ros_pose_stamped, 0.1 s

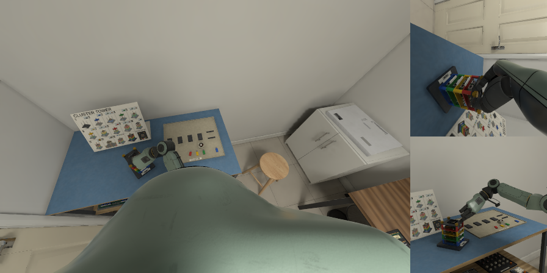R 498 302 156, 59 42 -69, -59 81 0, 11, tips 19 35 149, 20 78 151, 8 52 90, -13 49 79. Base. Camera 97 -14 941, 52 -11 -85, -20 -98 0
pose: {position: {x: 0.4984, y: 0.3018, z: 0.1564}, orientation: {x: -0.285, y: 0.874, z: 0.120, w: 0.376}}
gripper: {position: 0.0114}
thumb: {thumb_x: 0.0193, thumb_y: 0.0346, thumb_z: 0.1487}
index: {index_x: 0.0204, index_y: 0.0778, index_z: 0.1505}
middle: {middle_x: 0.0084, middle_y: 0.0524, middle_z: 0.0896}
ring: {ring_x: -0.0133, ring_y: 0.0487, ring_z: 0.0794}
base: {forward: 0.0000, left: 0.0000, turn_left: 0.000}

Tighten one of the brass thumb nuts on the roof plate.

pose: {position: {x: 0.4998, y: 0.3017, z: 0.1562}, orientation: {x: -0.344, y: 0.853, z: 0.148, w: 0.363}}
gripper: {position: 0.0116}
thumb: {thumb_x: 0.0197, thumb_y: 0.0342, thumb_z: 0.1484}
index: {index_x: 0.0199, index_y: 0.0778, index_z: 0.1505}
middle: {middle_x: 0.0083, middle_y: 0.0525, middle_z: 0.0898}
ring: {ring_x: -0.0133, ring_y: 0.0490, ring_z: 0.0791}
